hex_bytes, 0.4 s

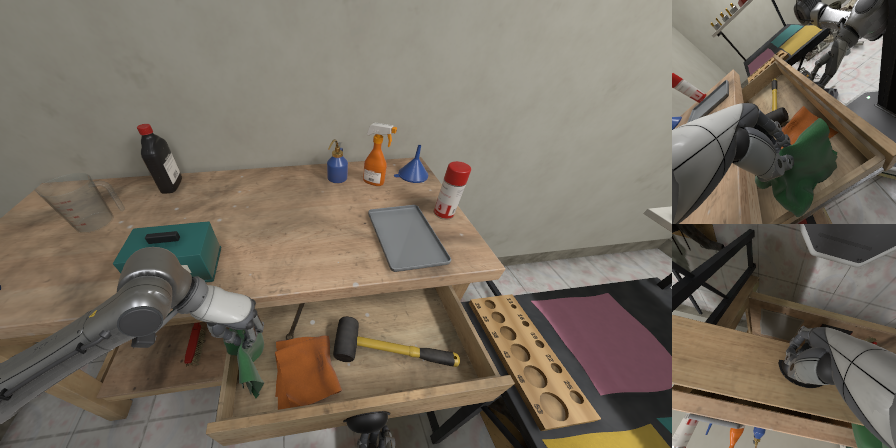R 111 662 134, 23 -19 95, -20 95 24, 0, tips 28 91 108, 25 101 115, 5 91 120, -14 85 114. L -202 568 260, -6 100 -1, -99 -7 -10, 0, tips 18 -45 133, 25 -62 135, 6 -61 135, -11 -47 61. Base. Head -8 42. Camera 734, 0 67 74, 100 0 0

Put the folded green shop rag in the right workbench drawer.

800800800800800800FFF7F57D780F7F88118088008008008008008007F06FE8D67EB7EF7E3FFF800800800800800800800800800800800800800800800800800
